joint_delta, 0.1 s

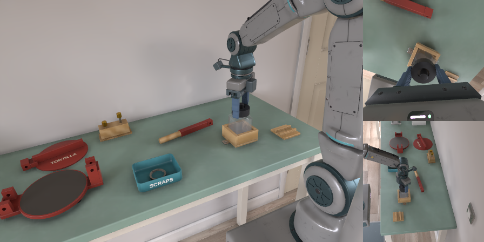R joints 2 2 3 118 -1 60 151, 432 0 112, 0 -2 -100, 50 -86 1, 57. Torso joints 427. Camera -192 439 494, 83 -30 -48, -38 -92 -8

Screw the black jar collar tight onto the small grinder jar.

R498498501502493495520491
